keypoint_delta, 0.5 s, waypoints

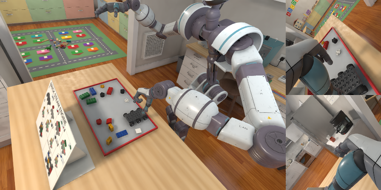R -218 326 1140, -26 25 -93, -95 9 29, 119, tips 21 -14 152, 30 130 154, 6 130 155. L 47 682 643, -27 95 -13, 53 4 -85, 53, tips 22 -7 153, 22 -108 155, 8 -55 93. Base. Camera 783, 7 67 74, 99 -10 0

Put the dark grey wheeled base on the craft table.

R500500500t500500500 L503536495505500496499500503t500500500i500499500m500500500 B500500500
